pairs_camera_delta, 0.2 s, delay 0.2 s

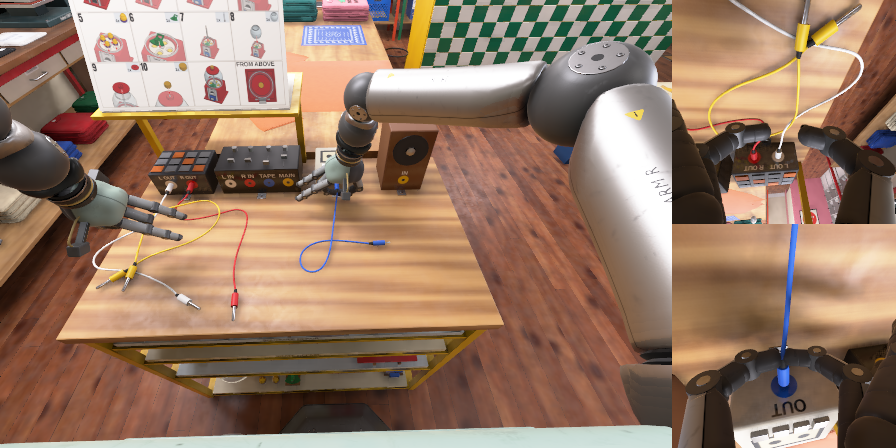R 1 -79 734, -18 47 86, -98 -3 -19, 0, tips 0 -11 129, 23 99 132, 0 7 130, -23 97 134. L -427 6 566, -14 37 92, -99 -3 -13, 24, tips 0 22 129, 23 -101 131, 0 -20 131, -23 -102 129. Base. Camera 542, 0 -64 -77

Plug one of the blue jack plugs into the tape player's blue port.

R: position x=+0 y=-8 z=+5 grip=-1 thumb thumb_x=+0 thumb_y=+15 thumb_z=-10 index index_x=+0 index_y=-10 index_z=+7 middle middle_x=+0 middle_y=-23 middle_z=-17 ring ring_x=+0 ring_y=-7 ring_z=+5 | L: position x=+0 y=+0 z=+0 thumb thumb_x=+0 thumb_y=+0 thumb_z=+0 index index_x=+0 index_y=-1 index_z=-1 middle middle_x=+0 middle_y=+0 middle_z=+0 ring ring_x=+0 ring_y=+0 ring_z=+0 | base forward=+0 left=+0 turn_left=+0.0
